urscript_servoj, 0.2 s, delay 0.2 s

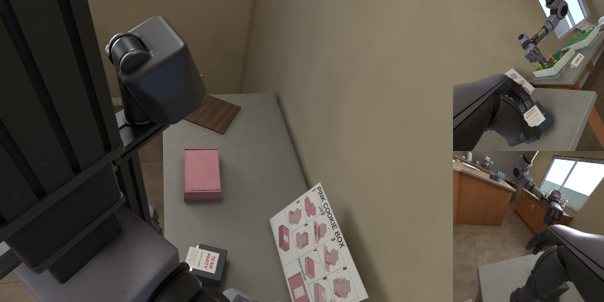R joints -30 38 114 -96 80 100, 171 -191 225, -20 21 -96, 3 98 20, 78, tips 15 0 124, 25 93 125, 5 93 125, -11 40 66, -27 37 59. L joints -30 28 109 -93 68 93, 224 145 216, 1 -40 -92, -22 89 -39, 37, tips 15 -21 125, 23 -74 126, 5 -73 126, -11 -40 66, -27 -37 60. Torso joints 629. Base. Camera -57 -290 1252, 55 34 -76, 61 -79 8
servoj([-0.5270, 0.6615, 1.9916, -1.6834, 1.3995, 1.7462]) # right
rq_move(48) # right
set_thumb([0.015, 0.000, 0.124]) # right
set_index([0.025, 0.093, 0.125]) # right
set_middle([0.005, 0.093, 0.125]) # right
set_ring([-0.011, 0.040, 0.066]) # right
set_little([-0.027, 0.037, 0.059]) # right
servoj([-0.5261, 0.4850, 1.9095, -1.6193, 1.1860, 1.6232]) # left
rq_move(156) # left
set_thumb([0.015, -0.021, 0.125]) # left
set_index([0.023, -0.074, 0.126]) # left
set_middle([0.005, -0.073, 0.126]) # left
set_ring([-0.011, -0.040, 0.066]) # left
set_little([-0.027, -0.037, 0.060]) # left
set_torso([0.629])
set_base([0.000, 0.000, 0.0000])

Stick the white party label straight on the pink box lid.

servoj([-0.5277, 0.6620, 1.9909, -1.6818, 1.3989, 1.7452]) # right
rq_move(49) # right
set_index([0.025, 0.092, 0.126]) # right
set_ring([-0.012, 0.040, 0.066]) # right
set_little([-0.027, 0.037, 0.058]) # right
servoj([-0.5186, 0.2839, 1.8105, -1.5508, 1.0479, 1.4366]) # left
rq_move(200) # left
set_thumb([0.016, -0.028, 0.123]) # left
set_index([0.022, -0.067, 0.125]) # left
set_middle([0.005, -0.067, 0.124]) # left
set_ring([-0.012, -0.040, 0.066]) # left
set_little([-0.027, -0.038, 0.059]) # left
